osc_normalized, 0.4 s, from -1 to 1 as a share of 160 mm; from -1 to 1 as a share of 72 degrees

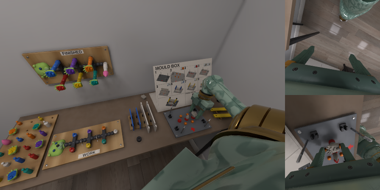R 256 -531 48, -6 25 -97, -94 32 14, 50. L 252 436 130, 1 -2 -100, -99 13 -2, 110. Base. Head -36 44. Camera 131 -48 580, 58 -42 -70, -59 -81 0

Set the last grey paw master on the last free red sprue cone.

[0.056, 0.053, 0.272, 0.001, -0.009, 0.024, 0.09, 0.000, 0.000, 0.000, 0.000, 0.000, 0.000, -1.00, 0.000, 0.000, 0.000, 0.000, 0.000]
